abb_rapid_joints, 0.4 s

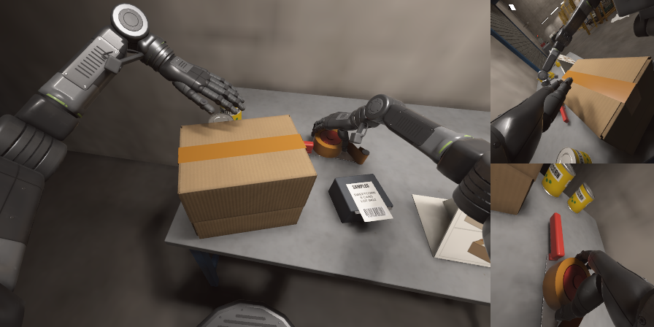R joints 79 29 -89 43 110 -43 -55, 683 -236 46, 14 -10 -98, 59 81 0, 96, tips 15 -9 123, 22 108 121, 5 108 125, -14 104 121, -37 93 108. L joints 80 34 -56 66 114 -93 -68, 534 154 251, -4 -17 -98, 20 96 -17, 29, tips 56 -104 74, 27 -144 97, 4 -153 102, -18 -146 97, -40 -123 85. Torso joints 273. Base. Head 5 47. Camera 102 7 597, 63 6 -77, 9 -100 -1
T_ROB_R: MoveAbsJ [78.6,29.1,-89.4,43.3,109.6,-43.1,-55.3], vmax, fine, tool0;
T_ROB_R: g_MoveTo 96.0;
T_ROB_R: Set_thumb [14.8,-8.6,123.4];
T_ROB_R: Set_index [22.0,107.7,121.1];
T_ROB_R: Set_middle [4.6,107.7,124.7];
T_ROB_R: Set_ring [-14.4,103.6,121.1];
T_ROB_R: Set_little [-36.9,92.6,108.2];
T_ROB_L: MoveAbsJ [80.1,33.7,-56.2,65.8,113.6,-93.2,-67.6], vmax, fine, tool0;
T_ROB_L: g_MoveTo 29.3;
T_ROB_L: Set_thumb [55.7,-103.9,74.4];
T_ROB_L: Set_index [26.9,-143.5,96.8];
T_ROB_L: Set_middle [4.4,-153.0,102.2];
T_ROB_L: Set_ring [-17.7,-145.5,97.1];
T_ROB_L: Set_little [-39.9,-122.6,85.3];
Set_torso [272.5];
Set_base [0.0,0.0,0.0];
Set_head [5.1,47.0];

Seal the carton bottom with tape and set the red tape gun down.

T_ROB_R: MoveAbsJ [78.1,28.4,-89.1,42.0,109.7,-43.1,-56.2], vmax, fine, tool0;
T_ROB_R: g_MoveTo 86.6;
T_ROB_R: Set_thumb [11.9,12.8,125.5];
T_ROB_R: Set_index [20.4,96.7,123.8];
T_ROB_R: Set_middle [5.4,93.1,125.8];
T_ROB_R: Set_ring [-13.8,96.7,122.9];
T_ROB_R: Set_little [-36.9,92.6,108.3];
T_ROB_L: MoveAbsJ [80.1,33.7,-56.2,65.6,113.6,-93.2,-67.6], vmax, fine, tool0;
T_ROB_L: g_MoveTo 28.9;
T_ROB_L: Set_thumb [55.1,-103.7,74.1];
T_ROB_L: Set_index [26.3,-143.3,97.4];
T_ROB_L: Set_middle [4.5,-153.0,102.1];
T_ROB_L: Set_ring [-17.0,-145.3,97.4];
T_ROB_L: Set_little [-40.0,-122.3,85.1];
